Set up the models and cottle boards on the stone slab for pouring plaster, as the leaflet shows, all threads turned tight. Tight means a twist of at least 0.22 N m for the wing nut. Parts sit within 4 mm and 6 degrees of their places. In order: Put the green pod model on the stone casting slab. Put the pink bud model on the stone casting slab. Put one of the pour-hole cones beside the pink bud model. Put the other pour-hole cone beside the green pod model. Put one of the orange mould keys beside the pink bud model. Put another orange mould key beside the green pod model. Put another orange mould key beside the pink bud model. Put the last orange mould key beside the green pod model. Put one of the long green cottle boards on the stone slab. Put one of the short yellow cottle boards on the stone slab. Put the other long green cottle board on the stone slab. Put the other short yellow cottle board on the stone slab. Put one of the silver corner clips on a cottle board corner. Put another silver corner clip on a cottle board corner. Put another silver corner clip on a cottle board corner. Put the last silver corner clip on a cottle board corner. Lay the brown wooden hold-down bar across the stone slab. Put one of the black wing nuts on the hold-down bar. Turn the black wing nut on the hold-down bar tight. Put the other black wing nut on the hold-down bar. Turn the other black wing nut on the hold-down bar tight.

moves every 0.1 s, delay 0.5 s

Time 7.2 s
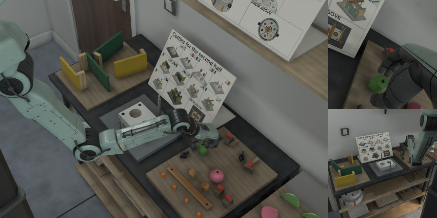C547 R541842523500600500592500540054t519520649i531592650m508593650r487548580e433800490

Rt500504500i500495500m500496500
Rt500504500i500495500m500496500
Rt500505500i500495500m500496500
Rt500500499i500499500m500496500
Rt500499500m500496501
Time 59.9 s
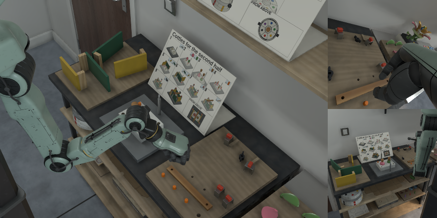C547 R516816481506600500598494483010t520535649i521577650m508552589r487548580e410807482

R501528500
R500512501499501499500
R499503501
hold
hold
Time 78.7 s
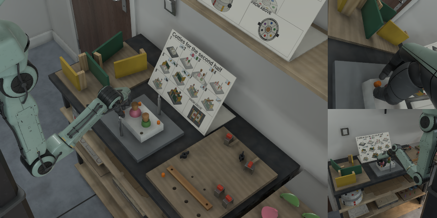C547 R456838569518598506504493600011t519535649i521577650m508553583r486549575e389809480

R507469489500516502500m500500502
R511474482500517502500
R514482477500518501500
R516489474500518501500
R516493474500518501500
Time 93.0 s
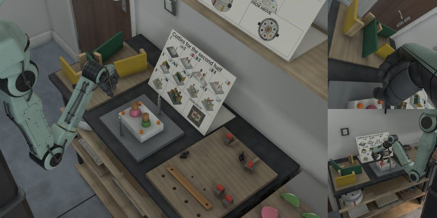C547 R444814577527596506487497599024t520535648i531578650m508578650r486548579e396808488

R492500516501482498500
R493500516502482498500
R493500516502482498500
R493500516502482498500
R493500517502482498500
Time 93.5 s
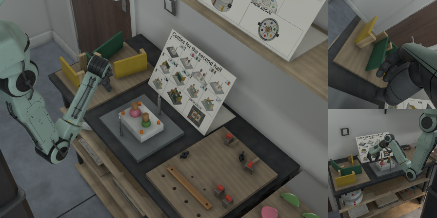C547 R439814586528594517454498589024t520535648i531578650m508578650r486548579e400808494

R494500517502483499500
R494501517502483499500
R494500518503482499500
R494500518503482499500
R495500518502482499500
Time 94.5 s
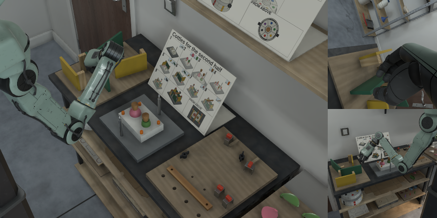C547 R431814606515590541407498538024t520535648i531578650m508578650r486548579e411802512

R494500519505483499500
R495500515504487499500
hold
hold
hold
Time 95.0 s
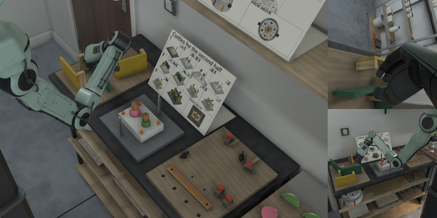C547 R427814617501588548400499503024t520535648i531578650m508578650r486548579e417796525

hold
R498500509503493499500
R496501517507486499500
R495503520507484499500
R495506520506484499500
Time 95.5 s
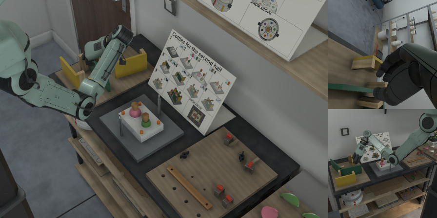C547 R425814623492585552401500485024t520535648i531578650m508578650r486548579e419791532

R495509519505483499500
R496513517503484499500
R498515512499487500500
R500516506494491501500
R501513502493495501500
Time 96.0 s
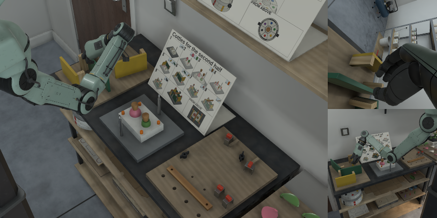C547 R423815629484581556405503468024t520535648i531578650m508578650r486548579e421787537

R500507500496498500500
hold
hold
hold
R500509500
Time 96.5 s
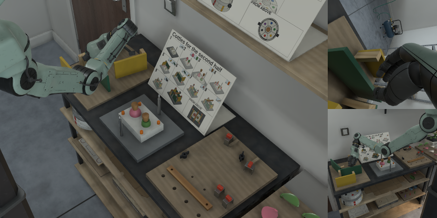C547 R420822637468580550417502444024t520535648i531578650m508578650r486548579e425774551

R500517500
R500518499
R500515499
R500512499500500500500
R500509500
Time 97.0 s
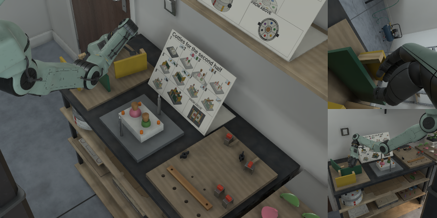C547 R420824637467582547418500442024t520535648i531578650m508578650r486548579e425772553

hold
hold
hold
Rt500501500i500499500m500499500
Rt500504500i500496500m500496500
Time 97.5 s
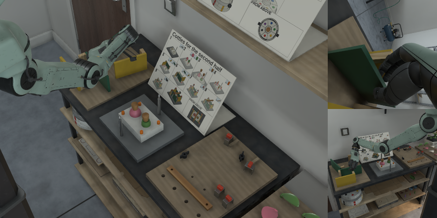C547 R420833636467582547418500442024t520535648i531578650m508578650r486548579e426771554

hold
Rt500504500i500496500m500495500
Rt500503500i500496500m500495500
Rt500503500i500496500
Rt500504500i500495500m500495500
Rt500499500i500495500m500495500
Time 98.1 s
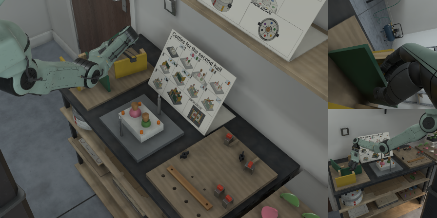C547 R420834636467582547418500442020t520537648i531576650m508576650r486548579e426771554

Ri500495500m500495500
Rt500502500i500499500m500499500
Rt501516496i499496498m500496498r500500499
Rt502528491i498492496m499492495r501500496
Rt503533486i497486494m499486492
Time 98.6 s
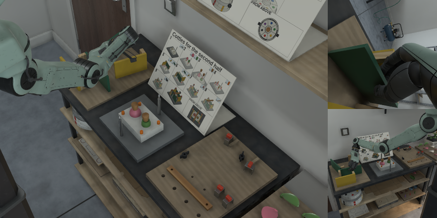C547 R420834636467582547418500442010t520540649i531570650m508570650r486548579e426771554

Rt503530487r500500496
R500500500t504530487i497485494m499484492r500500497
Rr500500497
Rr500501497
hold
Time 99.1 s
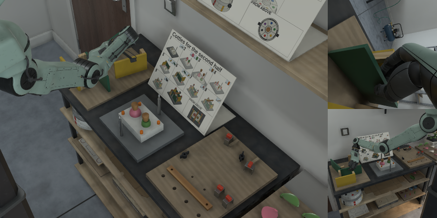C547 R420834636467582547418500442007t520542649i531568650m508568650r486548578e426771554

R500495499r500501497
R500490499501500500500
R500486500505500499500r500501497
R500483499510500498500
R500480497513500498500
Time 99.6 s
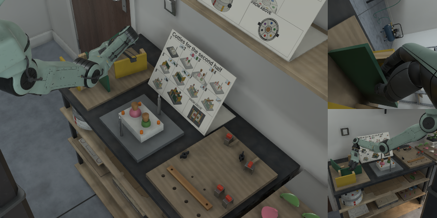C547 R420834637467582547418500442006t520543648i530568650m510568650r487549572e426771554

R500476497514500498500r500501499
R499472498513500498500
R500469498510503500500
R500469497506506502500
R501472496500510503500
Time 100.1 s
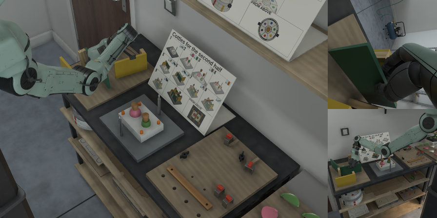C547 R420827636469578555418508443006t520543648i530568650m510568650r487550568e424776550

R502476495495514505500
R503479493494516505500
R504480492494516505500
R505482490494516504500
R506485488495516504500
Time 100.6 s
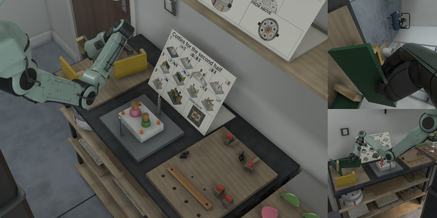C547 R420810636475567570415518451006t520543648i530568650m510568650r487551568e421785540

R507487487495516504500
R507489486494516503500
R507491486494516502500
R508493485495516502500
R508494485496516502500
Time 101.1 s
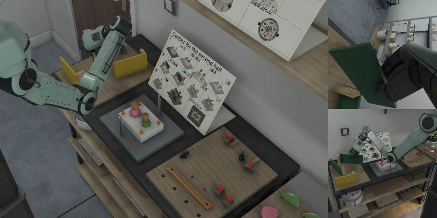C547 R424799630492575566402506482006t520543648i530568650m510568650r487551568e421789534

R508495484497517501500
R508497484499517500500
R508498484500517500500
R508499484500518500500
R509499485500518499500t502529488i498485494m497483491
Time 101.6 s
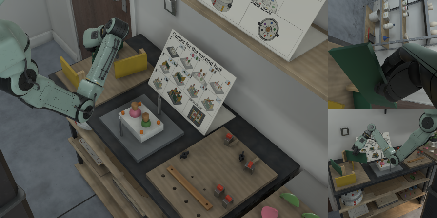C547 R429795623507581558400501510006t520543648i530568650m510568650r487551568e420793530

R509499485500517499500
R508499485500517500500
R509500485500518500500
R509500486500518499500
R510499487500518499500
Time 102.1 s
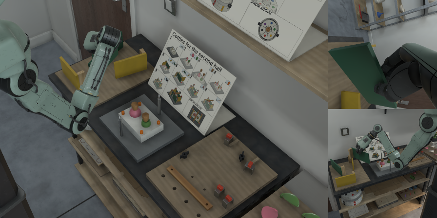C547 R434794613525582551410501543006t520543648i530568650m510568650r487551567e415798520

R511499487500517499500
R511499488500517499500
R511500489500518499500
R512499489500518500500
R512499489500518500500
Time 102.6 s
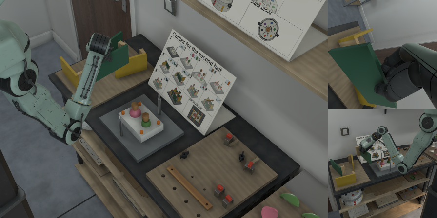C547 R441794604542582538432501573006t520543648i531568650m508568650r487551567e409803510

R513499490500518499500
R514499490500517499500
R514499491500517499500
R515500491500518499500
R516500492500518499500
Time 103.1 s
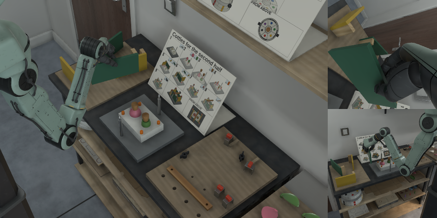C547 R447794598552582523458501591006t520543648i531568650m508568650r487551567e405805507

R516499493500517499500
R517499493499517500500
R518499493499518500500
R518499494500518499500
R518499495500518499500
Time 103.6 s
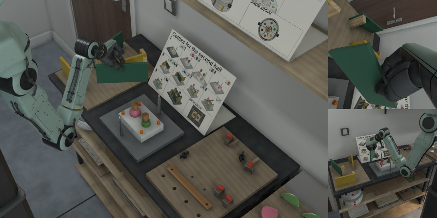C547 R456794592557582504491502600006t520543648i531568650m508568650r487551567e404805506

R519499495500517499500
R520499494499517500500
R521500494499518500500
R518500495500516499500
R509499497500508499500
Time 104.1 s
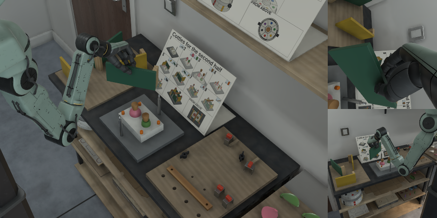C547 R466794587555582484525502597006t520543648i531568650m508568650r487551567e405804510

R502499498
hold
hold
R510502498500508500500
R519506495500515500500
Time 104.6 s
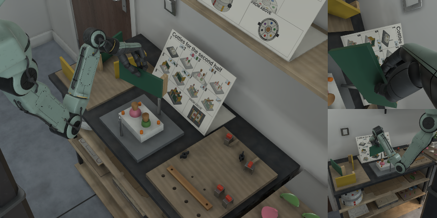C547 R476794583547582467554502584006t520543648i531568650m508568650r487551567e409801517

R521510495500517500500
R517515495499517499500
R510518497499514499500
R503519499500509500500
R500512500
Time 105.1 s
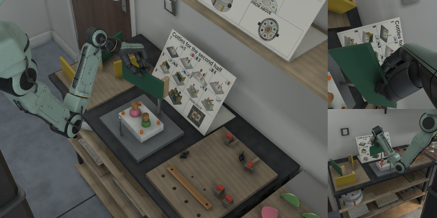C547 R479795582544582464561502579006t520543648i531568650m508568650r487551567e409801518

R499503500500501499500
hold
hold
R500500500499498498500
R500500500499497497500
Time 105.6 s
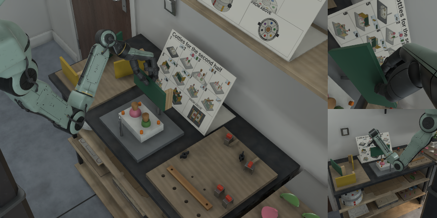C547 R485804580533582453579503562006t520543648i531568650m508568650r487551567e411799521

R499504500
R500509500
R500517500
R500523500
R500524500
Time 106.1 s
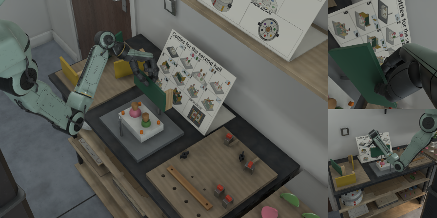C547 R485805580536581453578502563006t520543648i531568650m508568650r487551567e411800520

R499524499
R499524498
R499523498
R499520497
R498518496
